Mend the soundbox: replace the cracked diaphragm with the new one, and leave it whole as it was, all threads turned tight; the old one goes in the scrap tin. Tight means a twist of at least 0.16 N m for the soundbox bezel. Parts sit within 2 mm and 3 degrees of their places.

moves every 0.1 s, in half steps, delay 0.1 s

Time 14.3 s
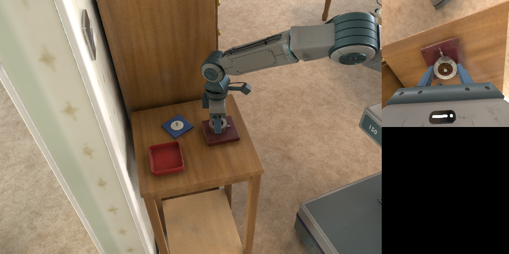C548 R504714444500600500509500400057e578618416

R500500500500398500500
R500500500500386500500
R500500500500382500500
R500500500500382500500
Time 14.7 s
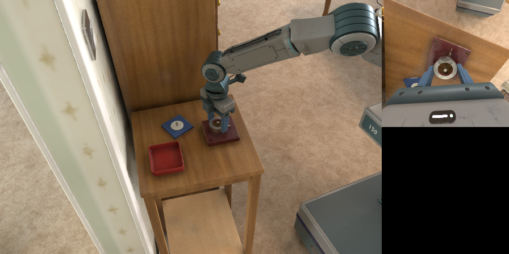C548 R504714444500600500574500433057e579616422

R500500500500382500500
R500500500500382500500
R500500500500382500500
R498500502500384500500
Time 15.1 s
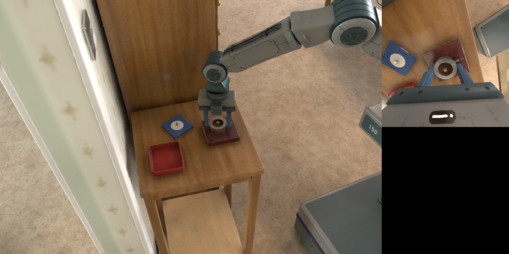C548 R504714444500600500600500508057e580614428

R498500502500384500500
R498500502500382500500
R498500500500382500500
R498500500500382500500
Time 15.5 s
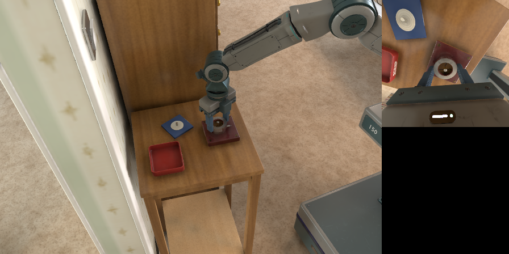C548 R504713444500600500563500578057e581613435

R498500500500384500500
R496500500500382500500e502504540
R496500500502382500500
R496500500502382500500
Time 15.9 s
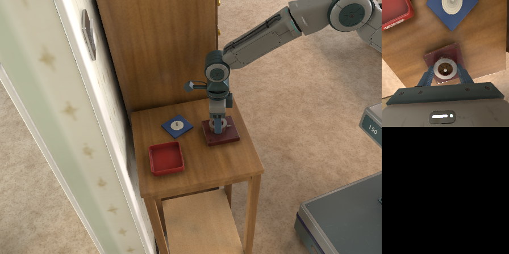C548 R504713444500600500487500599057e582613442

R496500500500384500500
R496500500500384500500
R498500498500382500500
R498500498500382500500
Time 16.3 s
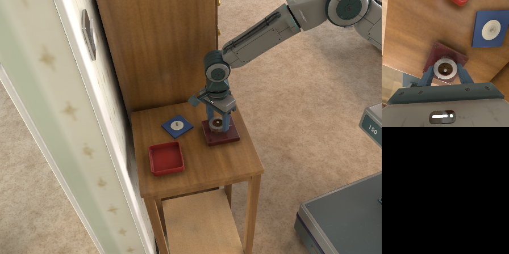C548 R504713444500600500419500559057e582614449

R498500498500382500500
R498500498500382500500
R498500498500382500500
R498500498500384500500
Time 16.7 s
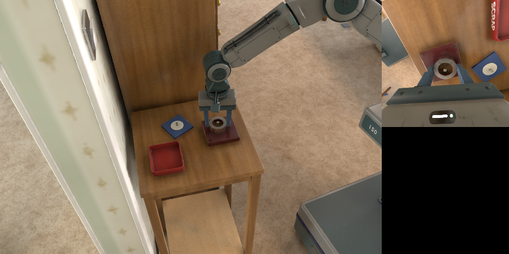C548 R504713445500600500402500481057e582616455

R500500498500384500500e502518538
R500500498498382500500
R500500498500382498500
R500500498500382498500
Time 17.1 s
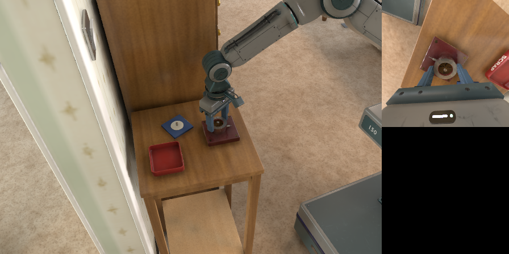C548 R504713444500600500446500416057e583619462

R500500498500386498500
R500500498500406500500
R500500498500430500500
R500500498500460500500
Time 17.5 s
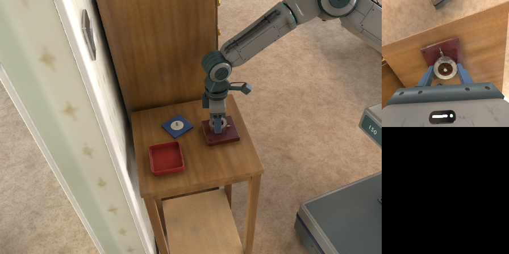C548 R504713444500600500509500400057e583622467

hold
hold
hold
R500500500500524500511
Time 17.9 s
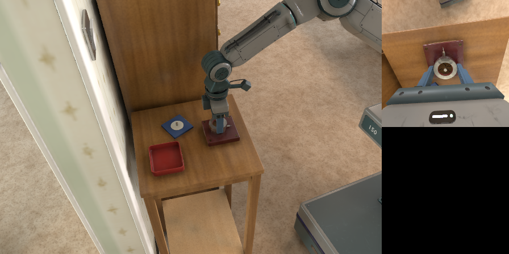C548 R504713444500600500516500401057e583623467

R500500500500550500500
R500500500500580500500
R502500500500602500500
R502498500500616500500
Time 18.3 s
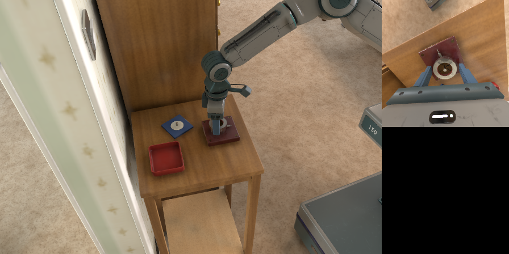C548 R504713444500600500467500406068e583620463

R500498500500618500500
R500500500500618500500
R500500502500616500500e499486474
R500500500500616500500
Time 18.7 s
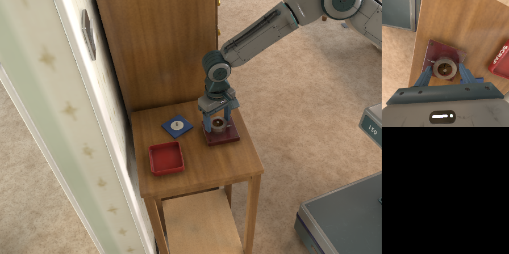C548 R504713444500600500409500459068e583617457

R500498500500618500500
R500500500500618500500
R500500500500618500500
R500500500500616500500
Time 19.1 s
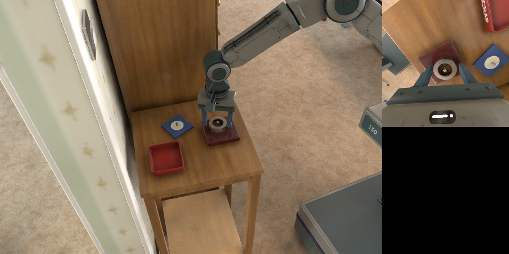C548 R504713444500600500408500538068e582614451

R500500500500616500500
R500500500500618500500
R500500500500618500500
R500500500500618500500
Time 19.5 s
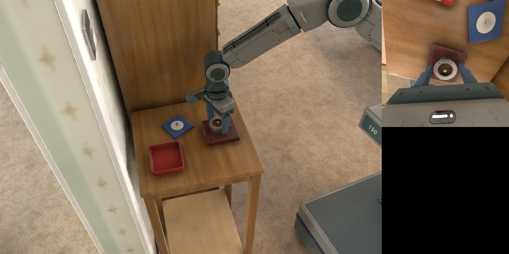C548 R504713444499600500464500593068e582613444

R502500500500616500500
R500500500500616500500e497500472
R500498500500616500500
R500500500500618500500
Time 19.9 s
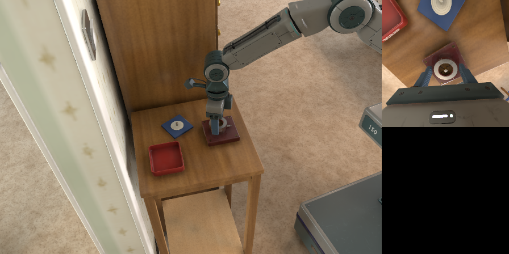C548 R504713444500600500543500590068e581613438

R500500500500618500500
R500500500500618500500
R500500500500618500500
R500500500500616500500
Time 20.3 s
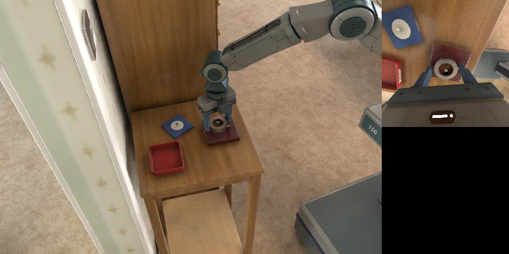C548 R504713444500600500595500530068e580613431

R500500500500616500500
R500500500500616500500
R500500500500618500500
R500500500500618502500
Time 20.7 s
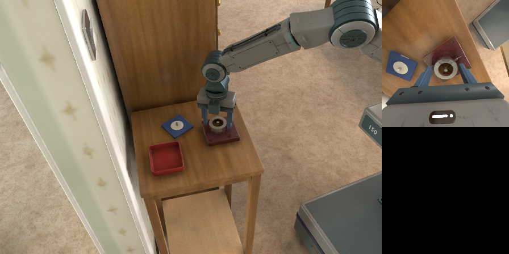C548 R504713444500600500588500452068e579615424

R500500500500618502500
R502500500500616500500
R500500500500612500500
R500500500500594500500
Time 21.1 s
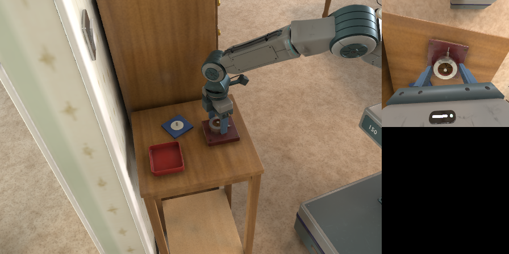C548 R504713444500600500526500404068e579618417

R500500500500570500500
R500500500500540500500
hold
hold
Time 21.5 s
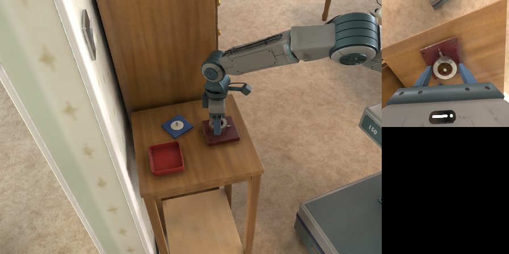C548 R504713444500600500493500400068e579619415

hold
R500500502500476500478
R500500500500450500500
R500500502500420500500
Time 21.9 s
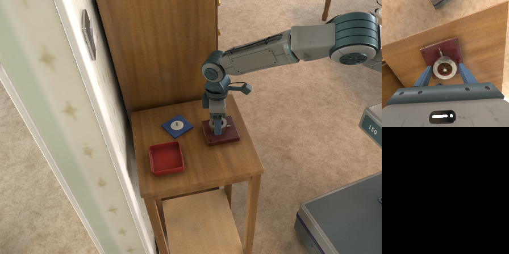C548 R504713444500600500509500400068e579618416

R500500500500398500500
R500500500500386500500
R502498500500382500500
R500498500500382500500
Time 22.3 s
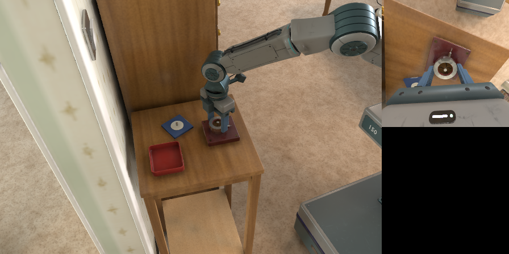C548 R504713444500600500574500433057e579616422

R500498500500382500500
R500498502500384500500
R500498502500384500500
R498498502500382500500e504492540
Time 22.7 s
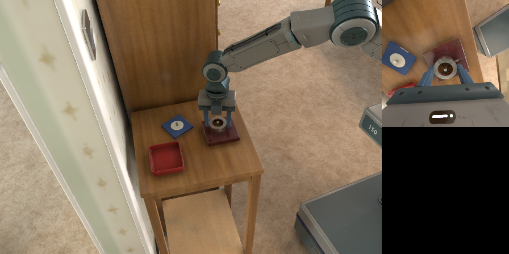C548 R504713444500600500600500507057e580614428

R498498502500382500500
R498498502500382500500
R498498502500384500500
R496498500500384500500
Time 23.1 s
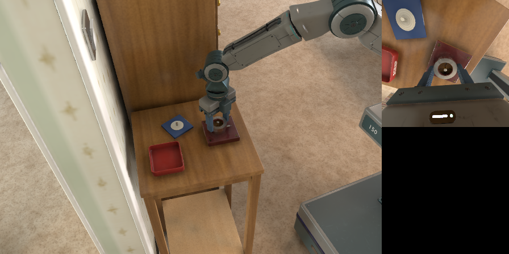C548 R504713444500600500563500578057e581613436

R496498500500382500500
R496498500500382500500
R496496500500382500500
R496496500500382502500
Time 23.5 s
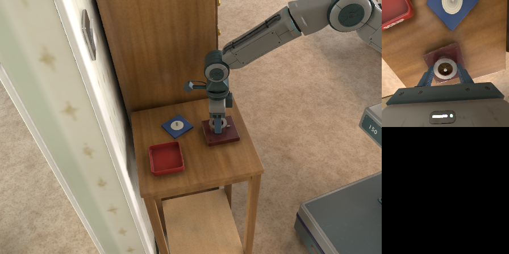C548 R504713444501600500487500599057e581613442

R496496500500382502500
R496496498500384502500
R496494498500384500500
R496494498500382500500
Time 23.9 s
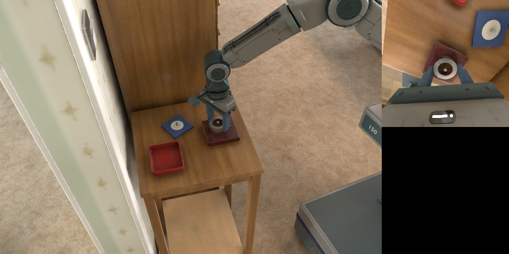C548 R504713445501600500419500559057e582614448

R496494498498382500500e504510540
R498494498498382500500
R498492496498382500500
R498492496498382500500
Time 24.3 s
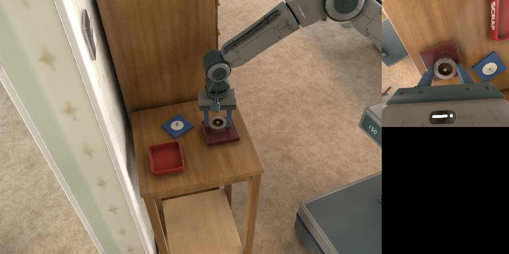C548 R504713445500600500402500481057e583616456

R498492496498384500500
R500492496500384500500
R500492498500382500500
R500492498500382500500
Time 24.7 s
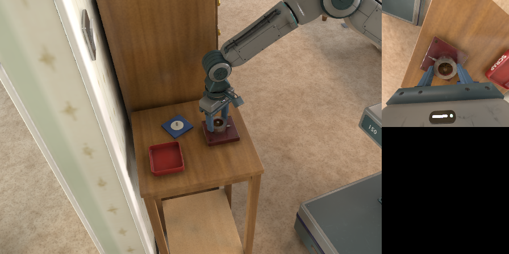C548 R504713444500600500446500416057e583618462

R500492498500386498500
R500492498500406498500
R500492498500430500500e501514520
R500492498500460500500
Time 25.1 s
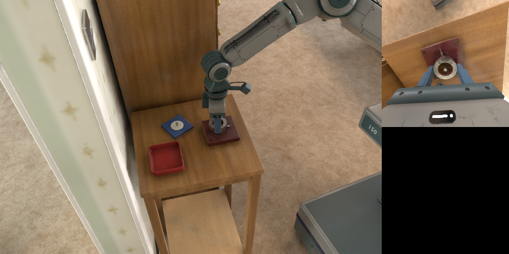C548 R504713444500600500509500400057e583622466

hold
hold
hold
hold
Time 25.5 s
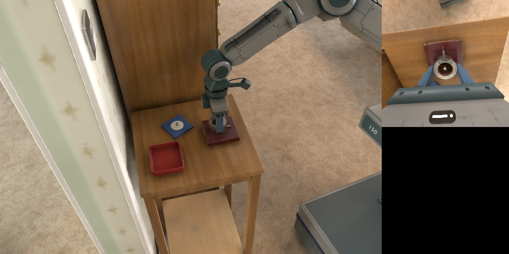C548 R503712444500600500516500401057e583622467

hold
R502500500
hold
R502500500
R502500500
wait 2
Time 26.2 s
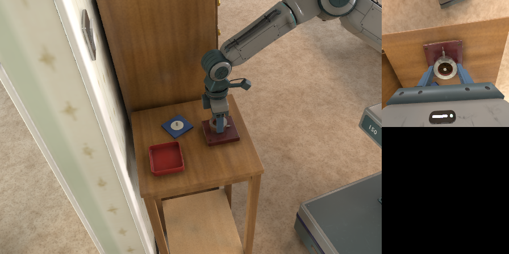C548 R504712444500600500515500401057e583622467

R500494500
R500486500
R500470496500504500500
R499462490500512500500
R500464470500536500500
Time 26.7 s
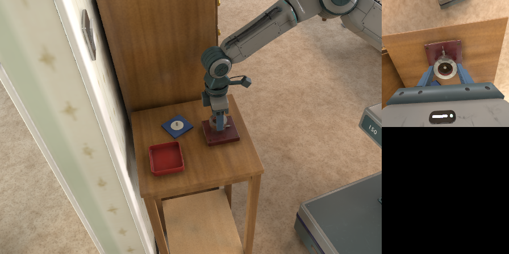C548 R504707443500600500512500401058e584620466

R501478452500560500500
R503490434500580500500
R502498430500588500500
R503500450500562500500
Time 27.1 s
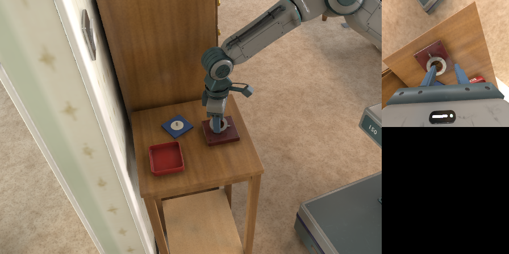C548 R504704432500600500463500407046e583616457

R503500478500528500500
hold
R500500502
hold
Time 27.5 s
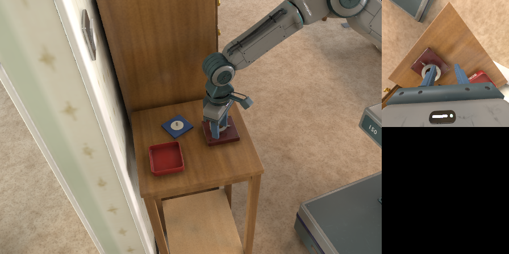C548 R505704429500600500452500412046e583615455

R500500502502500500509
R501504514508500502500
R502506530516500503520
R502510546526500505500
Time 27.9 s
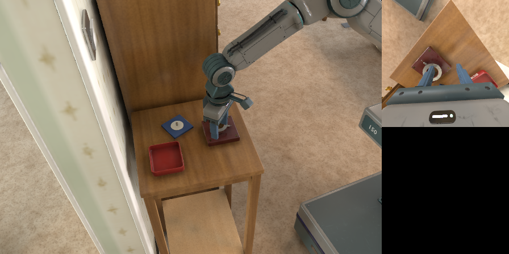C548 R505705432499600505452504412074e583614454

R501510556532500506506
R500508546528500505500
R500502532520500503500
R501500514
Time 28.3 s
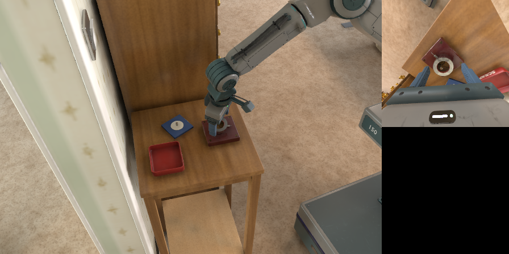C548 R505707441496597523452518414080e584612450

hold
R500500500
R500500500
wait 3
R500502500
R498506502
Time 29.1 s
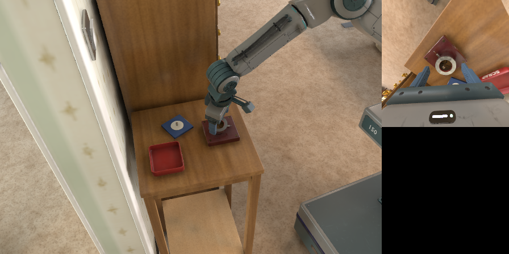C548 R505707441496597524452519415080e584612450

R498510502
R498512502500500502497
R498512502500500502497
R498510504
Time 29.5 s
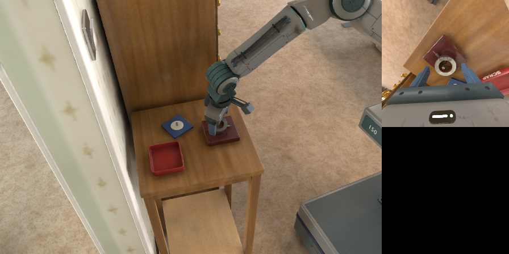C548 R504709442495597524451519415077e583613450

R498510504
R500510504
R500510502
R500510502
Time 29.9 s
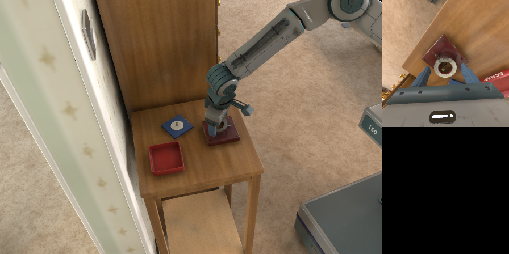C548 R504711442495597524451519415077e582614450

R498508502
hold
hold
R500498500500500500469
